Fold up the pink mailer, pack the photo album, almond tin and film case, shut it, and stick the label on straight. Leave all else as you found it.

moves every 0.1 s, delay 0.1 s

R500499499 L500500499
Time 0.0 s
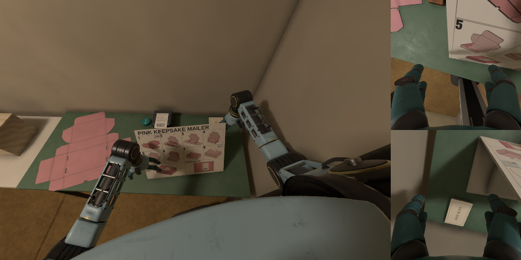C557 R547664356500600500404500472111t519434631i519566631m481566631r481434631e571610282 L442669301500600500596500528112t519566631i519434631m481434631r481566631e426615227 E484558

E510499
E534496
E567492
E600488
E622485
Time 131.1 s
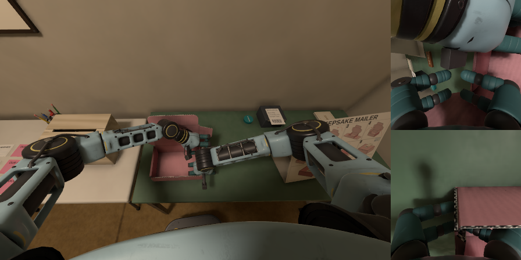C555 R509673311499598517400500496007t519493604i519516608m481516608r481494605e578585301 L513651329567575502426567497013t519515609i519485609m481485609r481515609e419582285 E492555

hold
hold
hold
Rt500502498i500492493m500492494r500503501 L498505500
Rt500500499i500494495m500495496r500501502 L497509500
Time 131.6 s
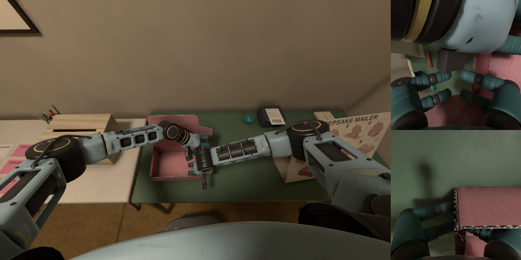C555 R509673311499598518400500496007t519493604i519516608m481516608r481494605e578585301 L513652329567575503426567497013t519515609i519485609m481485609r481515609e419582285 E492555

Rt500499500i500496496m500496497r500499503 L497512500
Rt500499501i500497497m500498498 L498512499
Ri500498498m500499499 L499512499
Ri500499499m500500501 L500511499
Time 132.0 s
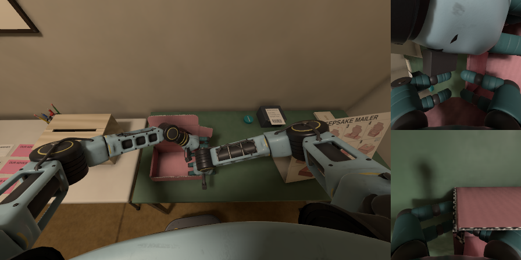C555 R509674311499598517400500496009t519491605i519517607m481516607r481491608e578585301 L512656329567574503426567497012t519514608i519485609m481485609r481514608e420584283 E492555

Ri500499500m500500501 L501510499
R500502500t500503500i500497496m500497497r500506499 L501509499t499503503r500503503
R500502500t500506499r500508498 Lt499505504r500505504
Ri500498497m500498497 Lt499507505r500506505
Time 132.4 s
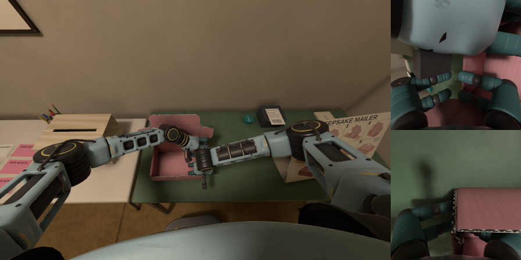C555 R509674312499598517400500496007t519493605i519516606m481516606r481493608e577585301 L512657329566575503425566497009t518510605i519485609m481485609r481511605e421585284 E492555

Rt500505500 L501505499500500499500t500508506r500507506
Lt501509507r500508507
Rt500502500 Lt501510507r500509507
Rm500498499r500505498 Lt500511507r500510507
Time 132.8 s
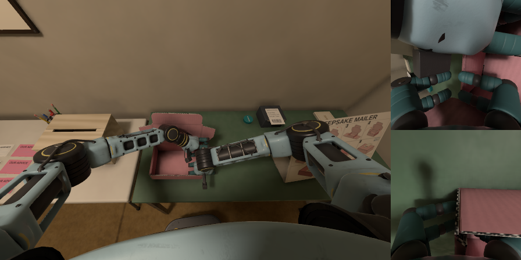C555 R509674312499598517400500496005t519496606i519517606m481516606r481495608e578585301 L512657330567574503426567497010t519511606i519485609m481485609r481512606e421585284 E492555

Ri500498499r500505497 Lt499512508r500510507
Lt500512508r500511507
Rt500501500i500499500m500499500r500502499 Lt501512508r500511507
R498501500t500500501i500500499m500500499r500499500 L500508498t500512508r500511508
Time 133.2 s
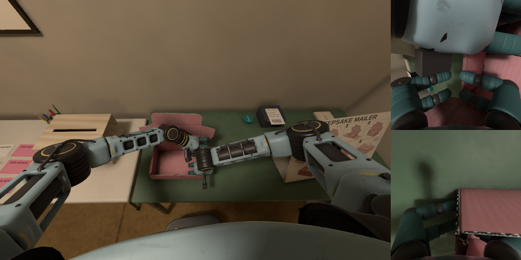C555 R509674312499598517400500496005t519496606i519518606m481517606r481495608e578585301 L512657330567574503426567497011t518513607i519485609m481485609r481513607e421585284 E492555

Rt500498500i500502500m500502500r500498500 L500509498t500513508r500511508
R498502500t500496500i500504500m500504500r500496500 Lt500513508r500512508
Rt500495500m500504500r500496500 L501509498t500513508
Ri500502500m500502500
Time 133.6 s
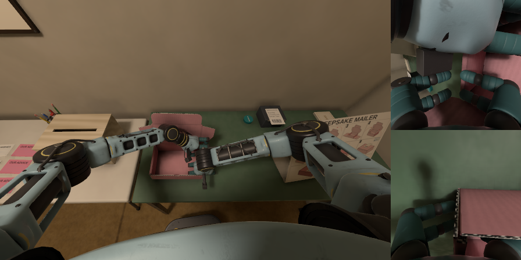C555 R509675312499598517400500496012t519492606i519521607m481520607r481492608e577585301 L512657330567574503426567497012t519514608i519485609m481485609r481514608e421585284 E492555

Rt500498500i500497499m500497499r500498500 Lt499513508r500512507
Ri500496499m500494499 Lt500514508
Ri500496499m500494499
Ri500497500 Lr500512507
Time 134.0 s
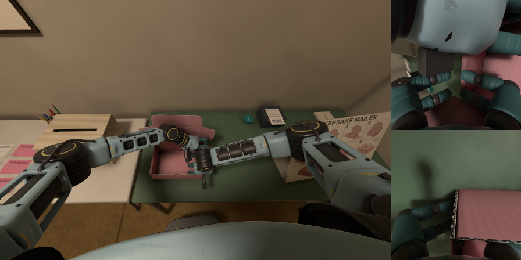C555 R509675312499598517400500496012t519490606i519519606m481517606r481490608e577585301 L512657330567575502426567497013t519514609i519485609m481485609r481514609e421585284 E492555

Lr500512507
Ri500498500
Ri500499500m500499500 Lt500514508
R502500500 Lr500513507
Rm500498500
Ri500501500
Rm500498500
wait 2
Rt500491501i500506501m500504501r500490500 L500509498
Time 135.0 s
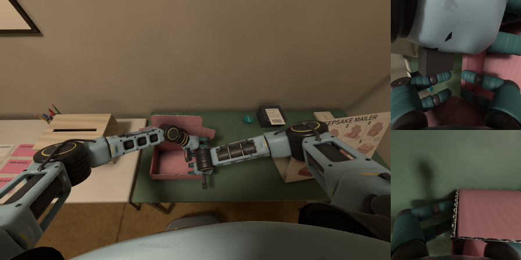C555 R509675312499598517400500496010t519490606i519517606m481514607r481490608e578585301 L512657330567575502426567497013t519515609i519485609m481485609r481515609e422585284 E492555

Rt500490502i500508503m500506502r500490501 L499508498r500513506
R501500500t500490502i500510503m500507503r500491501 L499507498
R500499500t500495502i500508503m500506502 L499506498t500514507
R500498500i500506502m500502501 L499505498
